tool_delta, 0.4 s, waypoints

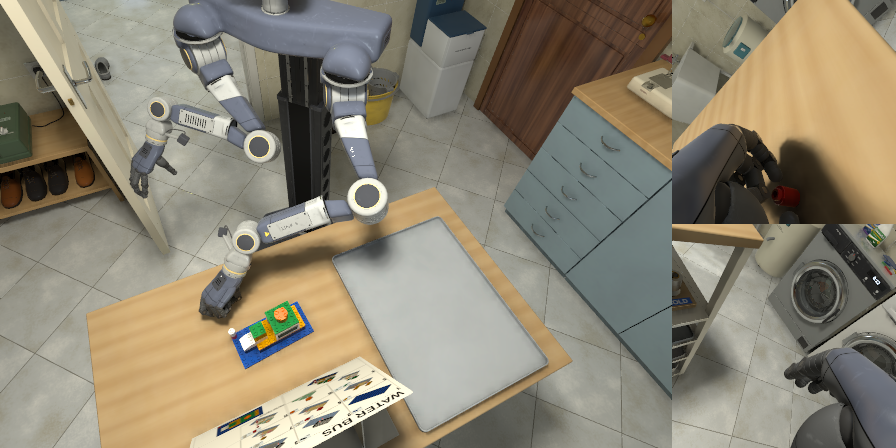R -520 931 798, 0 100 0, -60 0 -80, 96, tips 15 -12 123, 21 106 124, 4 106 125, -13 107 122, -28 104 102. L -260 981 405, 10 98 -20, 78 5 62, 16, tips 17 -25 107, 17 -69 108, 6 -43 74, -10 -40 66, -21 -40 59. Base. Camera 1845, 3 82 58, 100 -4 0

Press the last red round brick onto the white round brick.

R500500500 L500500500500500500491t501495500i501508500m500500500r500500500l499500500 B500500500
